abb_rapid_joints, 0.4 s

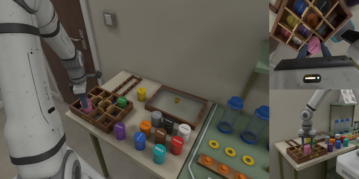R joints -44 20 125 0 35 86, 356 289 93, -1 0 -100, -67 -74 0, 47. Torso joints 524. Base. Camera 53 -271 627, 60 50 -63, 61 -79 -5
MoveAbsJ [-44.2,19.9,125.1,0.5,35.2,85.8], vmax, fine, tool0;
g_MoveTo 47.3;
Set_torso [524.3];
Set_base [0.0,0.0,0.0];

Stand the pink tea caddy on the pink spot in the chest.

MoveAbsJ [-44.2,22.6,125.9,0.5,31.7,85.8], vmax, fine, tool0;
g_MoveTo 43.4;
Set_base [-0.1,0.1,0.0];
